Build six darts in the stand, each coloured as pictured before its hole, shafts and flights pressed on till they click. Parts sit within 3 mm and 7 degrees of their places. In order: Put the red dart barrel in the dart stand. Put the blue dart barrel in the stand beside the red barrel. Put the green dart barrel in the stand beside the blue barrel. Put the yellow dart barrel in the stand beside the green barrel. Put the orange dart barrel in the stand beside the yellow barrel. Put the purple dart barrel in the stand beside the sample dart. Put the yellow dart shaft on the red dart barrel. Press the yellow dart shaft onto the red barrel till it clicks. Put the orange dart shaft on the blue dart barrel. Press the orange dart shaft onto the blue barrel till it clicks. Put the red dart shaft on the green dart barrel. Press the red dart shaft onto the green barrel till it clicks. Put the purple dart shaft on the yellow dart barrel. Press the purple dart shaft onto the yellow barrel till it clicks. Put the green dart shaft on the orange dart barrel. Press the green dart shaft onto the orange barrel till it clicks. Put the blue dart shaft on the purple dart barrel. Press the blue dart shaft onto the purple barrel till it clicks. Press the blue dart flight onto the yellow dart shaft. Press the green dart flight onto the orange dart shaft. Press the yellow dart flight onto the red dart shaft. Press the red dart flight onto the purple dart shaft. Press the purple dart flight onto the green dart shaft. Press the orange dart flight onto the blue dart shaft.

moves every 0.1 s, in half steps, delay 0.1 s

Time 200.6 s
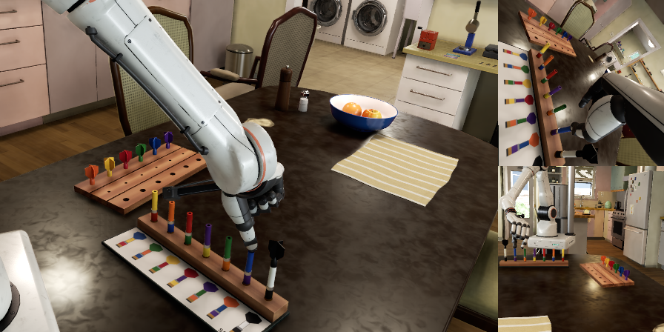C526 R509628442526596514495487599025t519536676i521600678m509563603r486558593l470555583e425500385

R491530492500500503500t504497501
R493528495t507495501m500500501
R496522498t510492502
R500512503t512489503
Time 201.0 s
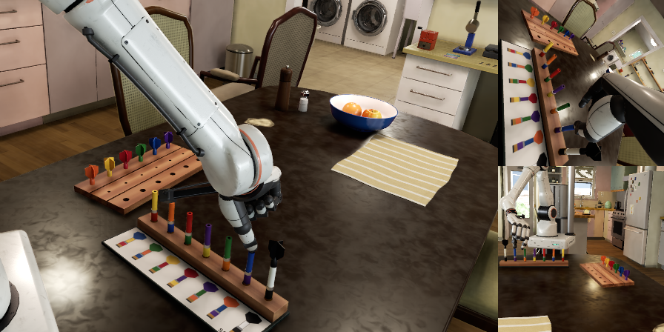C526 R508629441526596512495489599019t514541674i521600678m509562605r486557594l469556584e425500385

R505502506504498502500t513488503
R507492508t512489503
R507484508506500500500t510491502
R504488505
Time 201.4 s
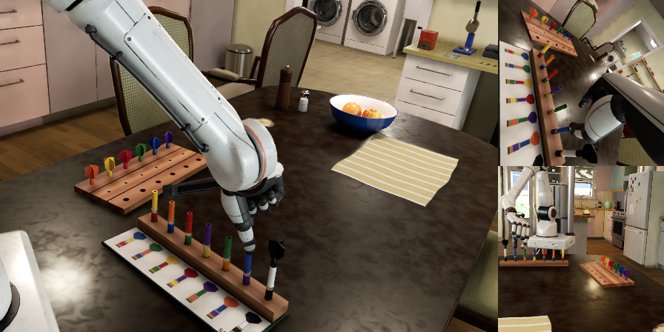C526 R510626442526596514494488599031t527529677i521600678m509562605r486557594l469556584e424500385

Rt499501500
Rt494505499
Rt493506499
Rt495504499
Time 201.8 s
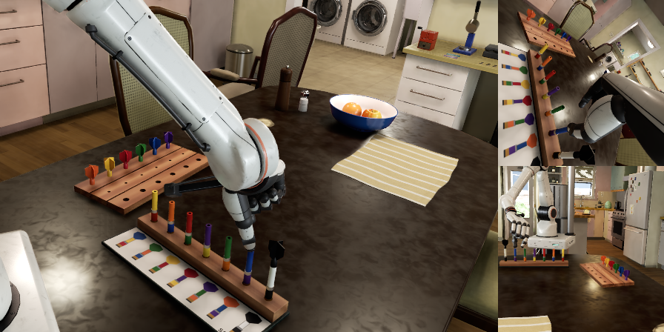C526 R510626443526596515494486599029t525531677i521600678m509562605r486557594l469556584e424500385

hold
R500496500
R498486504
R491476514500498500500
